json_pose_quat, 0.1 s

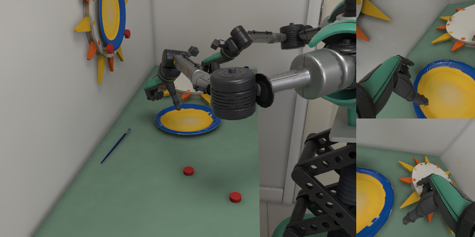R 528 -52 78, 8 17 -98, 92 -39 1, 70, tips 15 -13 123, 15 101 125, 6 43 75, -10 40 66, -22 39 60. L 597 153 77, -5 -18 -98, -97 25 0, 72, tips 16 12 123, 15 -106 124, 6 -44 75, -9 -40 66, -21 -39 60. Base. Camera 18 1131 603, 42 -78 -46, -89 -46 -3
{"right": {"position": [0.528, -0.052, 0.078], "rotation": [0.050, -0.830, -0.550, -0.081], "gripper": 0.070, "thumb": [0.015, -0.013, 0.123], "index": [0.015, 0.101, 0.125], "middle": [0.006, 0.043, 0.075], "ring": [-0.010, 0.040, 0.066], "little": [-0.022, 0.039, 0.060]}, "left": {"position": [0.597, 0.153, 0.077], "rotation": [0.077, 0.608, -0.788, 0.057], "gripper": 0.072, "thumb": [0.016, 0.012, 0.123], "index": [0.015, -0.106, 0.124], "middle": [0.006, -0.044, 0.075], "ring": [-0.009, -0.040, 0.066], "little": [-0.021, -0.039, 0.060]}, "base": [0.000, 0.000, 0.000]}

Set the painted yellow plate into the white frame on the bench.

{"right": {"position": [0.510, -0.030, 0.075], "rotation": [0.093, -0.823, -0.540, -0.149], "index": [0.016, 0.106, 0.123], "middle": [0.006, 0.043, 0.074], "little": [-0.021, 0.039, 0.059]}, "left": {"position": [0.590, 0.183, 0.074], "rotation": [0.139, 0.578, -0.798, 0.101], "gripper": 0.071, "thumb": [0.016, 0.013, 0.123], "index": [0.015, -0.105, 0.124], "middle": [0.006, -0.043, 0.074], "ring": [-0.010, -0.041, 0.066]}}
